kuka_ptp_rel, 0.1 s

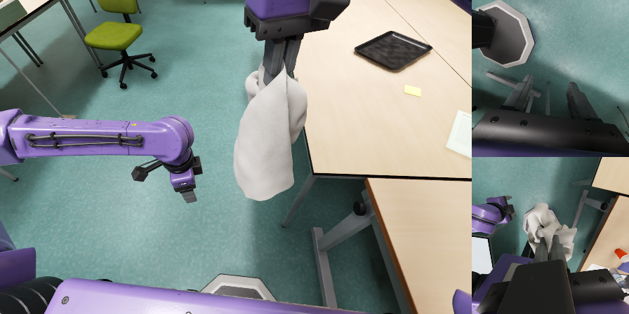R joints 130 19 92 82 0 -139 99, 415 -26 492, 0 0 -100, 42 -91 0, 9. L joints 111 54 65 131 -58 -91 30, 376 161 166, 0 0 -100, 94 33 0, 61. Torso joints 718. Base. Head 6 54. Camera 123 7 684, 58 6 -81, 10 -100 0

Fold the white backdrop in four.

R: PTP_REL {A1 -0.05, A2 -0.04, A3 -0.02, A4 -0.09, A5 -0.03, A6 -0.02, A7 -0.05}
R: GRIP(4.7)
L: PTP_REL {A1 -0.04, A2 -0.04, A3 0.00, A4 -0.09, A5 0.01, A6 0.01, A7 -0.06}
